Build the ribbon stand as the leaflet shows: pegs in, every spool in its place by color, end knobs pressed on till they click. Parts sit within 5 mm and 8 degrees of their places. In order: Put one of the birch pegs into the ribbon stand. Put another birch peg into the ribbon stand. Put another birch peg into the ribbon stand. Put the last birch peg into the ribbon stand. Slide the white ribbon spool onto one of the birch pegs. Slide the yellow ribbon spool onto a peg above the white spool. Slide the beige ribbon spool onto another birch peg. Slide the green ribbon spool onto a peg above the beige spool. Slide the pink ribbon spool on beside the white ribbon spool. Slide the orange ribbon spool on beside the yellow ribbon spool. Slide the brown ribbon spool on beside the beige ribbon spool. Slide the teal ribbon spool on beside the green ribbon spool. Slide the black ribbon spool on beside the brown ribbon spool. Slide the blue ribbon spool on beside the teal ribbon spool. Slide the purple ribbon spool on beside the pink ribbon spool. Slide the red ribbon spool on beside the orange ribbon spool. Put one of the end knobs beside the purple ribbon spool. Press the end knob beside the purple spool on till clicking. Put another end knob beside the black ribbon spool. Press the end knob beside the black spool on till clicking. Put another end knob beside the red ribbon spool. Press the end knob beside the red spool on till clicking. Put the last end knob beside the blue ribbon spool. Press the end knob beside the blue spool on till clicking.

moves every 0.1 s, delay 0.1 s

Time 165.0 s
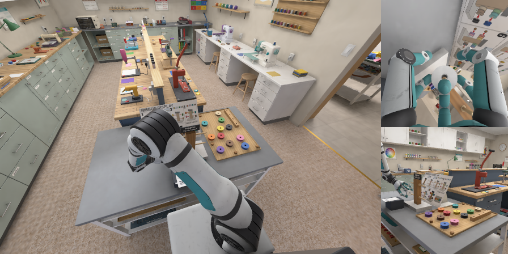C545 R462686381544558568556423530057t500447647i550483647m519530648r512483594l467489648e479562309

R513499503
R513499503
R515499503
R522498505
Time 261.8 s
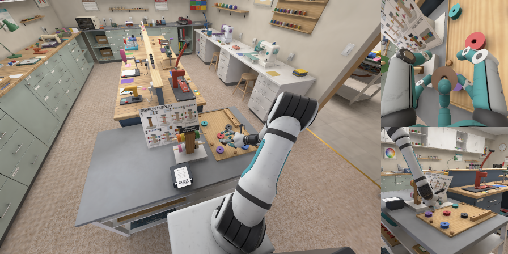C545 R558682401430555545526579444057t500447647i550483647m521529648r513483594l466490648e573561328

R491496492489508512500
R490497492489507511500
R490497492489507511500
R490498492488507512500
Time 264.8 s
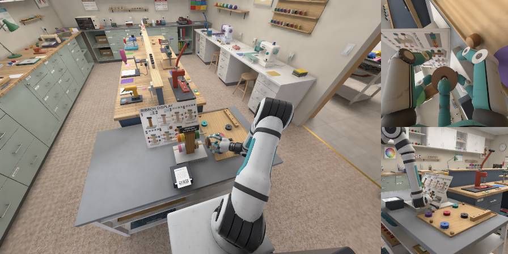C545 R533687401418529549457526413057t500447647i550483647m521529648r513483594l466490648e569573340

R483498495
R477498493
R473498491
R477498492
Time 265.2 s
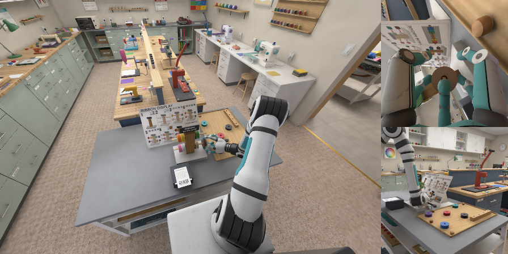C545 R525687399418529549457526413057t500447647i550483647m521529648r513483594l466490648e565571341

R485499495
R493499497
R497499498
hold
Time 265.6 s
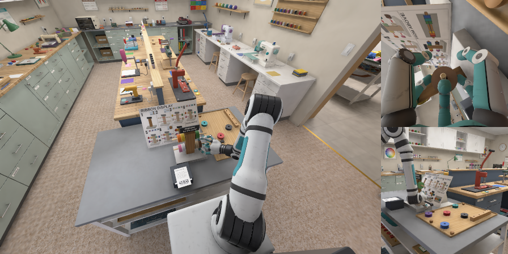C545 R518687397418529549457526413057t500447647i550483647m521528648r513483594l466490648e561570342

hold
Rm502503500l496499500
Rl497499500
Rm501503499l497499499
Rm502503500l497499500
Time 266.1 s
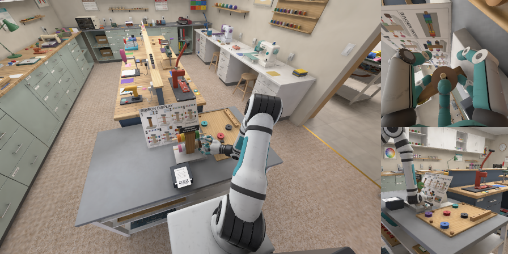C545 R518687397418529549457526413058t500447647i550483647m522530648r513483594l464489648e561570342

Rl498499500
Rm501501500
hold
Rl499500499
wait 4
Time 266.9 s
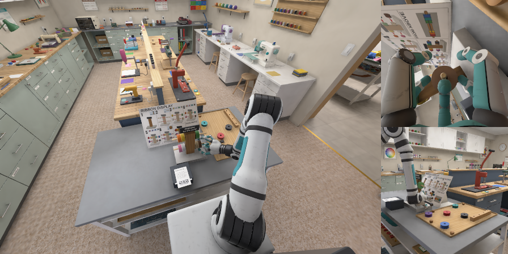C545 R518687397418529549457526413060t500447647i550483647m523532647r513483594l461488647e561570342

R501499499m501501499
hold
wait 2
R508497496
R516494493
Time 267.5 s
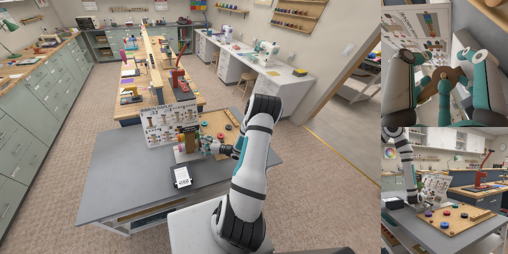C545 R518687397418529549457526413061t500447647i550483647m524533646r513483594l461488647e561570342

R521493493501499500500
R524492497503499499500
R530490506506498496500
R534489515509496494500
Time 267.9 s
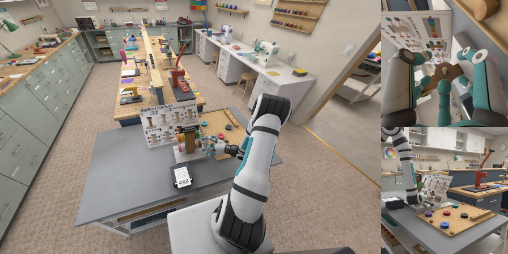C545 R526684395418529549458528414061t500447647i550483647m524533646r513483594l461488647e566568339

R530489521512494492500
R522491524513493491500
R514494525513492491500
R508496524514492491500
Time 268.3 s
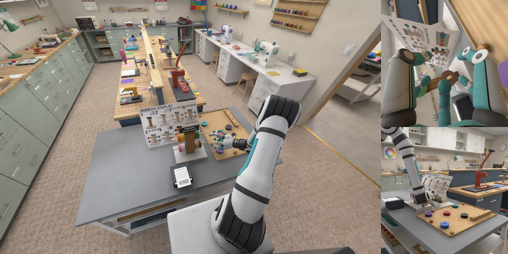C545 R538680402417530548467543416061t500447647i550483647m524533646r513483594l461488647e571568336

R504497523514492491500
R502498523514492491500
R500499522514491490500
R499499523513491490500
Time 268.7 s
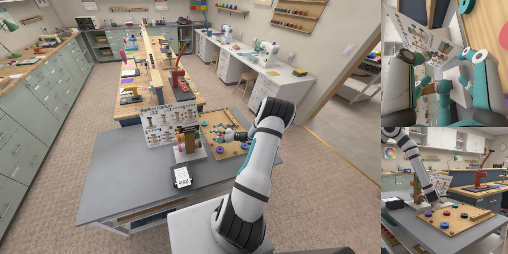C545 R542679414416532543487566426061t500447647i550483647m524533646r513483594l461488647e570572339

R498500523513492491500
R497501522514492491500
R497501522514492491500
R497501522513492491500
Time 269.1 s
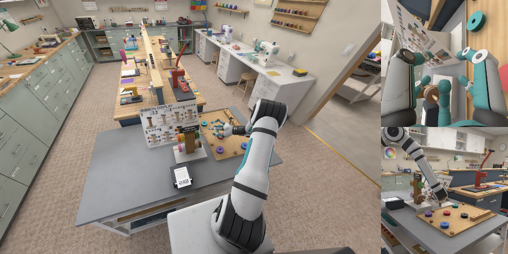C545 R541680424415536538507580440061t500447647i550483647m524533646r513483594l461488647e568577343

R497501521513492491500
R496502521514491491500
R497503521514491491500
R496504521513492491500
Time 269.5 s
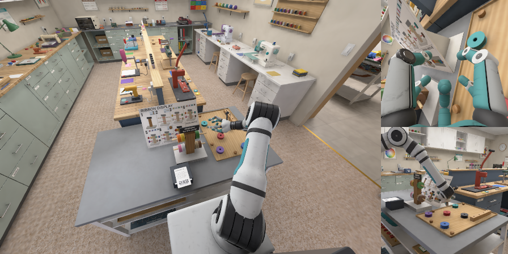C545 R540681434415541534526588460061t500447647i550483647m524533646r513483594l461488647e566582347

R496504521514492491500
R497504520514492491500
R497504520514492491500
R496503520514492491500
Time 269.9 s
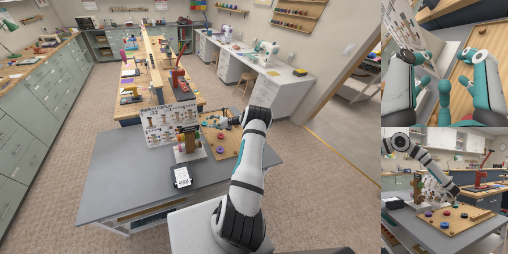C545 R538684443417545532542589483061t500447647i550483647m524533646r513483594l461488647e564589350

R496503520513492491500
R496504519513492491500
R496504519514492491500
R496504519514492491500
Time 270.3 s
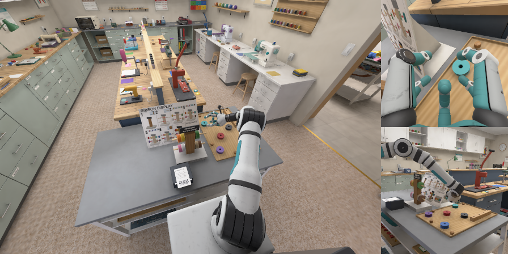C545 R537686452419550531555584507061t500447647i550483647m524533646r513483594l461488647e562596353

R496504518513493491500
R496503516512494492500
R497501511509495494500
R498500506506497496500
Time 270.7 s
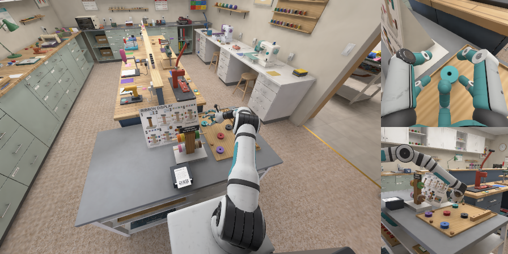C545 R535688461423555532563572529061t500447647i550483647m524533646r513483594l461488647e560602356

R499499503504499498500
R499499501502499499500
hold
hold
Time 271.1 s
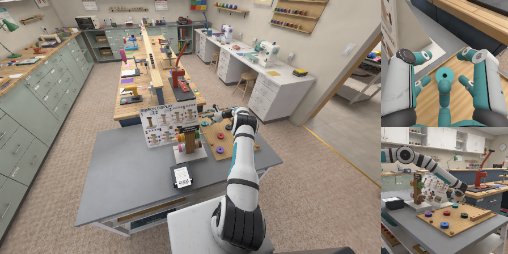C545 R535689463424556533565568536061t500447647i550483647m524533646r513483594l461488647e559604356

hold
R500499499
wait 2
R493505502500498500500
R487512505500495499500
R487521504500495499500
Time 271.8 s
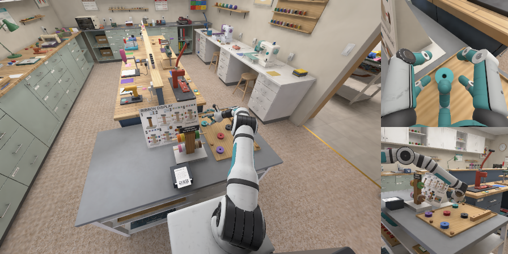C545 R534689464423556532564567537061t500447647i550483647m524533646r513483594l461488647e558607357

R492524502501497500500
R497522500
R500515499
R500507499
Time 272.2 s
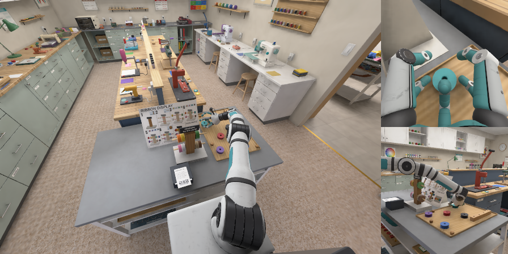C545 R530700465422556528562567540061t500447647i550483647m524533646r513483594l461488647e557621358

hold
hold
hold
R500499499
Rm498498501l503500501
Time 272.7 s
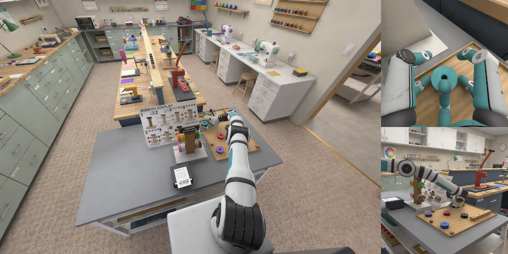C545 R530702465422556528563567540061t500447647i550483647m524533646r513483594l461488647e557623358

hold
Rm498498501l503501501
Rm498497500l504501500
Rm498496500l504502500
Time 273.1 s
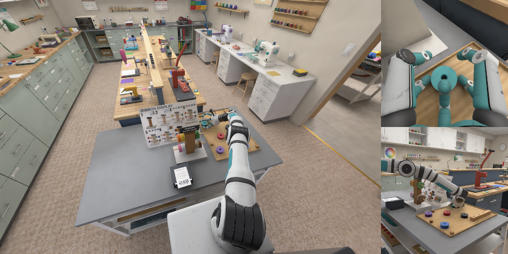C545 R530702465422556528563567540060t500447647i550483647m523532647r513483594l463488647e557623358

Rm498496500l505502500
Rm497496500l505502499
Rm496496499l506502498
Rm495495498l506502498
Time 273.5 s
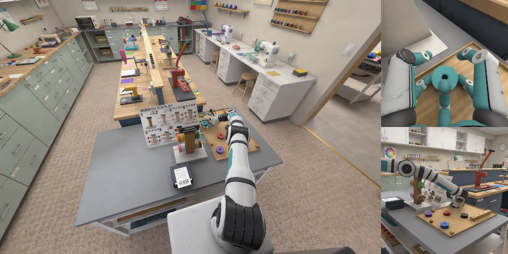C545 R530702465422556528563567540058t500447647i550483647m522529648r513483594l467489648e557623358

Rl506503498
Rm494496498
Rl506504498
Rm494496498l505505498
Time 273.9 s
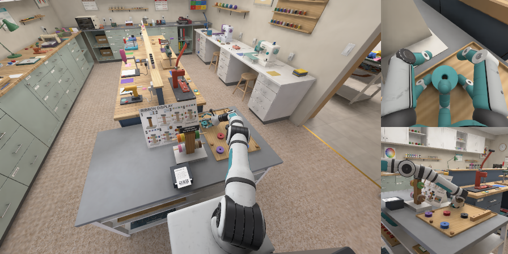C545 R530702465422556528563567540057t500447647i550483647m521528648r513483594l467489648e557623358

R500497499
R500490499
R500483498
R499480498
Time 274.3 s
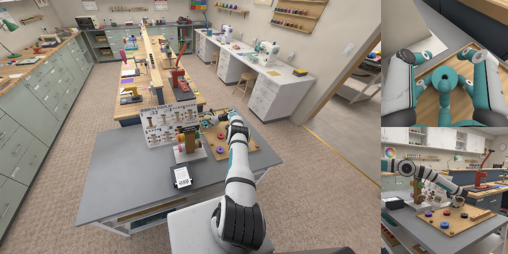C545 R530700465422556528563567540057t500447647i550483647m521529648r513483594l467490648e557622358

R499482498
R500489499
R500496499
hold
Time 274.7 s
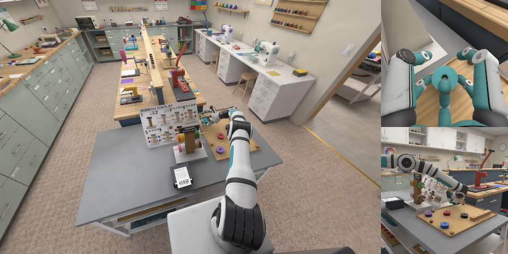C545 R530694465422556528563567540057t500447647i550483647m521529648r513483594l467490648e557615358

hold
R503490497499501501500
R507483495497503502500
R512480490493506504500
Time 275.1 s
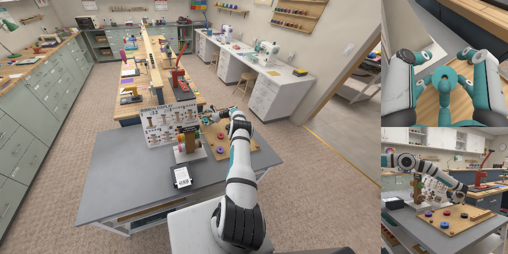C545 R531691465422556528562568538057t500447647i550483647m521529648r513483594l467490648e557613358

R513482485490508506500
R512483481488508508500
R510485479487509509500
R508487478487509509500
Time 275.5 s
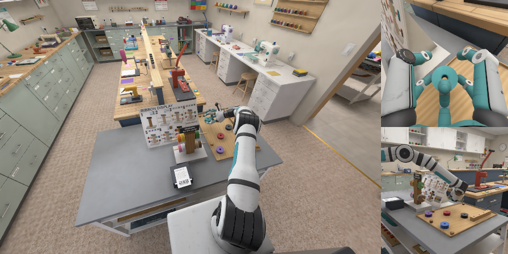C545 R536685460420553529560577523057t500447647i550483647m521529648r513483594l467490648e560602355

R506487477487509508500
R505488476487509508500
R504488475487508509500
R504488475487509509500
